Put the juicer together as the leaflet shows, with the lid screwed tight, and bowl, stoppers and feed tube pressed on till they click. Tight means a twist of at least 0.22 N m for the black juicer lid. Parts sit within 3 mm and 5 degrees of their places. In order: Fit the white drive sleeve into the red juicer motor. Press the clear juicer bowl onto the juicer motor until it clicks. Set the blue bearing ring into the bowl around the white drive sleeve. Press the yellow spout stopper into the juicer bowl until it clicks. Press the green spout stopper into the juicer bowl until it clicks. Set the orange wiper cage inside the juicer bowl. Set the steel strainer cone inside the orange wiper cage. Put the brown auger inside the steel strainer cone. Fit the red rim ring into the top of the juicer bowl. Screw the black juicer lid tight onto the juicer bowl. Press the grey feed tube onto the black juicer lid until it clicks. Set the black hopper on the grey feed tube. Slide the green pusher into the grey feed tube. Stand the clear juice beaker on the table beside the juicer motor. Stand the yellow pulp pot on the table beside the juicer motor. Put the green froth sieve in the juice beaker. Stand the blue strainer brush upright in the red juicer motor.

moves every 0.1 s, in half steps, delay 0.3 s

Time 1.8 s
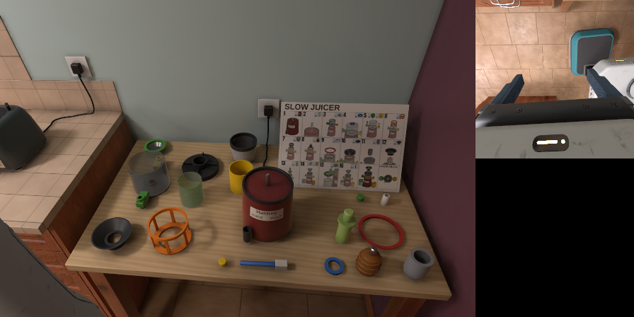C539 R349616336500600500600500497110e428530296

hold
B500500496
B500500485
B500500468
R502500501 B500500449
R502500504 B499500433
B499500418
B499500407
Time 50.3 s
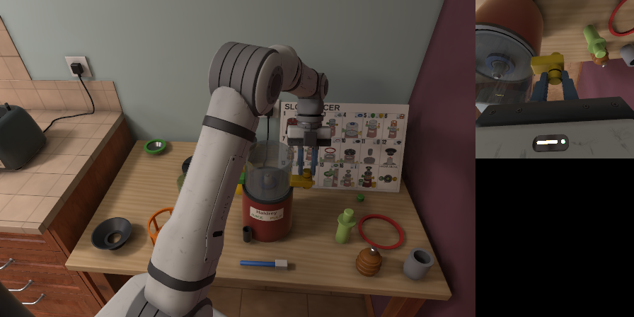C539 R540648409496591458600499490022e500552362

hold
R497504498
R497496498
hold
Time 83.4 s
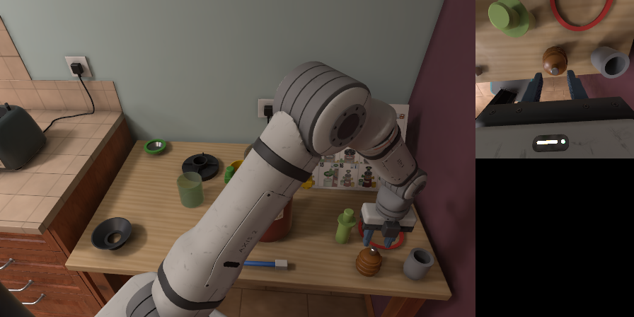C539 R581674371500600501599500489042e524552337

R500544500
R500536500
R498520499
R501508498
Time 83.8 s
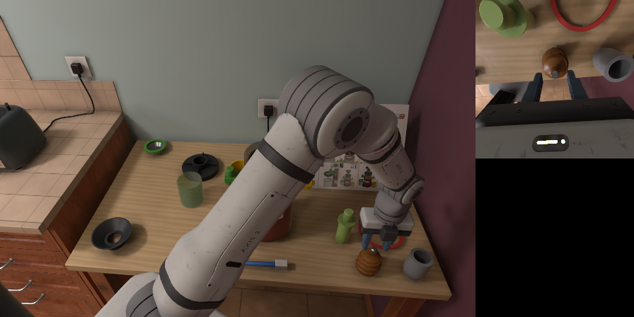C539 R582679371500600501600500490042e525553338

hold
R500500500498500499481
hold
hold
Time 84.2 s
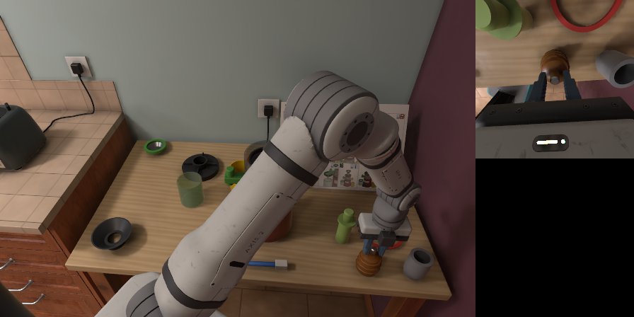C539 R582683371500600501600500490028e528556340

hold
hold
R500498500
hold
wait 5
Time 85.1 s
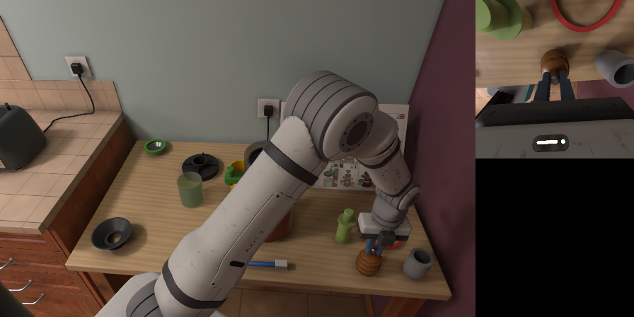C539 R582683371501600500600499490015e528556340

R500480500
R498460499
R497428500
R493400502
R486382509
R475378514
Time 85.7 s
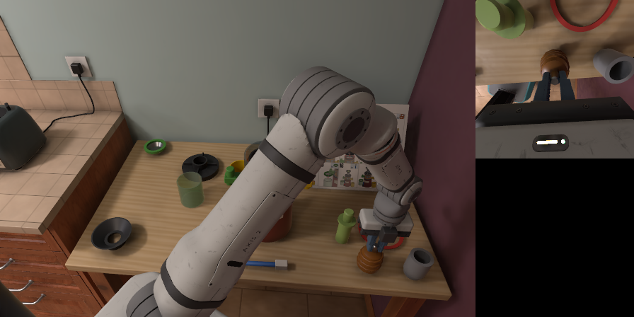C539 R581678371500600500600500490015e526554339

R466380520
R460384525
R448390531
R437396538
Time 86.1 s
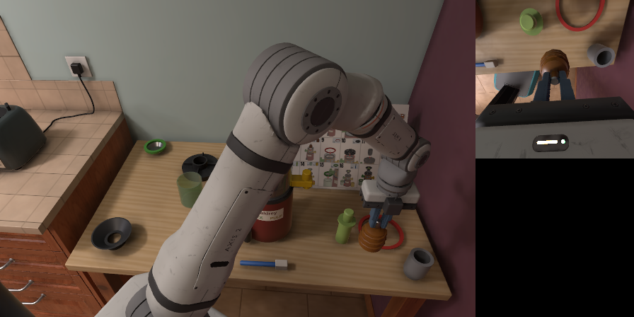C539 R578654373501600500600499490015e514544334

R428404544
R423414548
R416422550
R412428552
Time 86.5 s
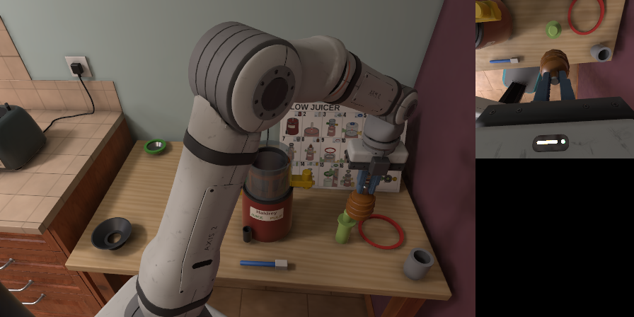C539 R566631381501600500600499490015e500536329

R410430556
R409430557
R407434556
R406442558
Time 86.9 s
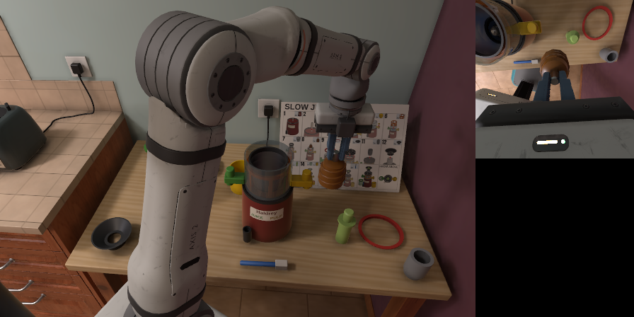C539 R548614391501600500600499490015e488532326

R407456556
R411476554
R428510544
R448542534
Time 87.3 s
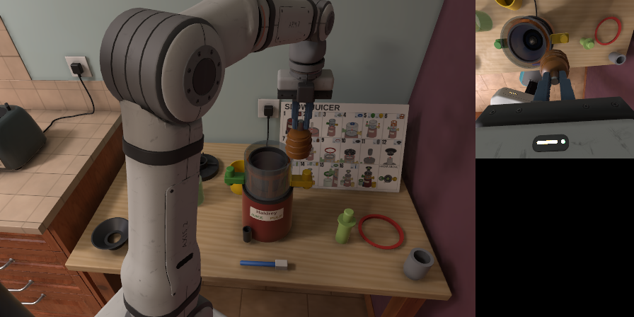C539 R528601403501600500600499490015e480530325

R471570519
R489582509
R497584500
R500580500
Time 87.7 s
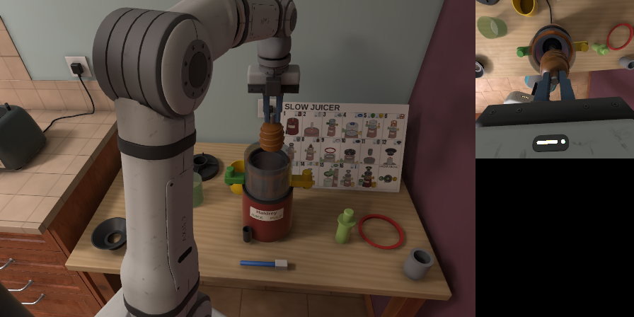C539 R514605412500600500600500491015e477531328

R500560500
R500538500
R501516498
hold
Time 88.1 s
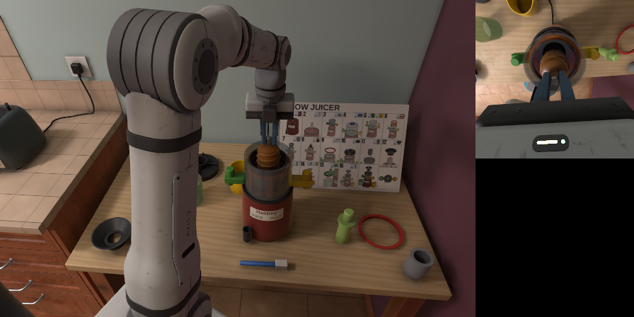C539 R514623412500600500600500490015e479532332

hold
hold
R498506499
R498514499
R500520500
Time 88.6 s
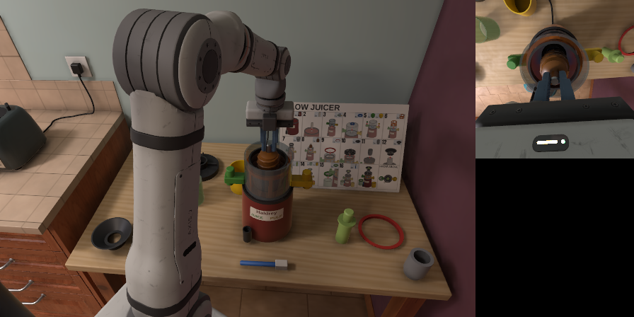C539 R514626412500600500600500490015e480533334

R500522500
R500524500
R498526499
R500524500
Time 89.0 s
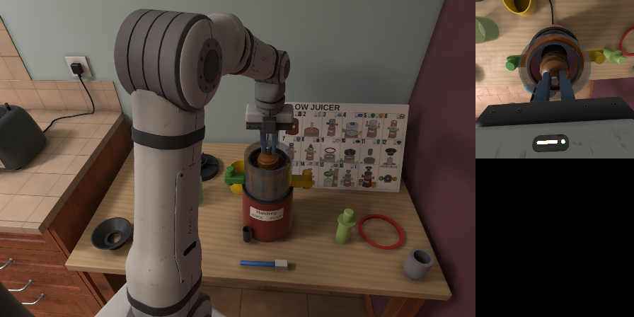C539 R514629412500600500600500490015e480533334

R501520498
R501510498
hold
hold
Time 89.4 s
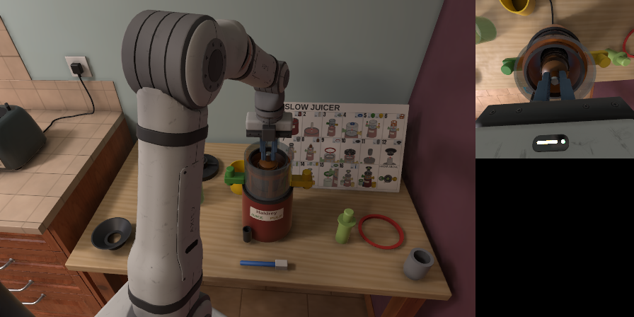C539 R514635412500600500600500490015e481534337

hold
R498500499500500500513
hold
hold
hold
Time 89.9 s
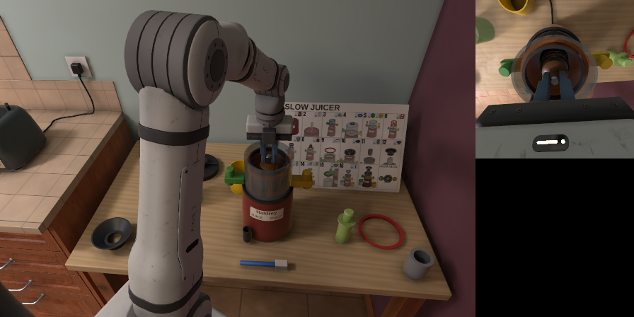C539 R514636412500600500600500490015e481534337

R500492500
R500476500
R503448500
R504418498
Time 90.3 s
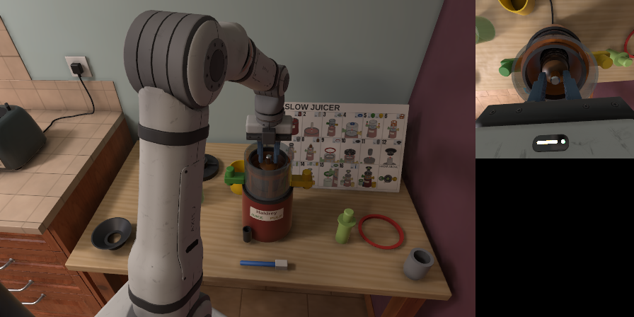C539 R514636412500600500600500490028e481534337

R514408491
R531422481
R555458468500500500540
R578500458500500500540
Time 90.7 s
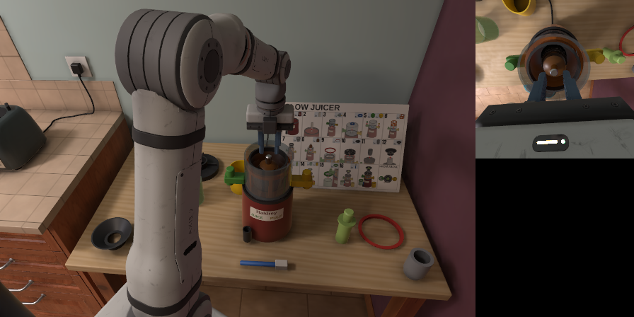C539 R514626412500600500600500490028e480532333

R591534453500500500540
R596556453500500500537
R598566457
R600570464
